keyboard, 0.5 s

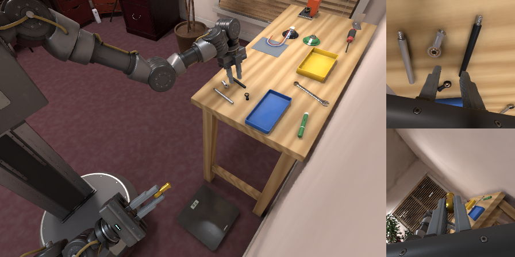R -108 505 201, 81 -34 48, 58 61 -55, 12. L 151 635 759, 21 96 -21, 84 -7 53, 32. Camera 683, -4 79 61, 100 5 0

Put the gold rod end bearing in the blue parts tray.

R> x12 L> a51 r25 s121 i8 e15 l12
